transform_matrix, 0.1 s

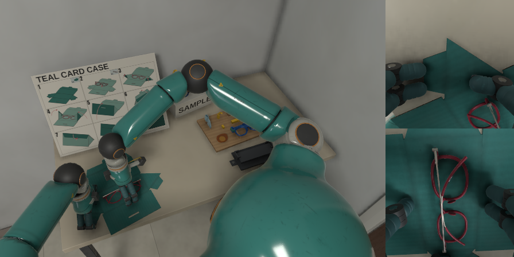R 478 80 17, 0 1 -100, -93 37 1, 83, tips 0 -51 145, 12 49 146, -12 49 146. L 507 193 2, 3 -4 -100, 63 -78 5, 44, tips 0 29 130, 12 -32 132, -12 -32 132. Base. Camera 53 318 852, 37 -54 -76, -80 -60 3
right matrix: -0.367 -0.930 -0.004 0.478 -0.930 0.367 0.013 0.080 -0.011 0.008 -1.000 0.017; gripper: 0.083; thumb: 0.000 -0.051 0.145; index: 0.012 0.049 0.146; middle: -0.012 0.049 0.146
left matrix: 0.778 0.627 0.028 0.507 0.628 -0.777 -0.039 0.193 -0.003 0.048 -0.999 0.002; gripper: 0.044; thumb: 0.000 0.029 0.130; index: 0.012 -0.032 0.132; middle: -0.012 -0.032 0.132
base: 0.000 0.000 0.000

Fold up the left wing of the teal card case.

right matrix: -0.366 -0.930 -0.017 0.478 -0.930 0.366 0.018 0.080 -0.011 0.022 -1.000 0.002; gripper: 0.085; thumb: 0.000 -0.051 0.146; index: 0.012 0.051 0.148; middle: -0.012 0.050 0.147
left matrix: 0.778 0.627 0.023 0.511 0.628 -0.777 -0.035 0.191 -0.004 0.042 -0.999 0.003; gripper: 0.029; index: 0.012 -0.027 0.132; middle: -0.012 -0.027 0.132
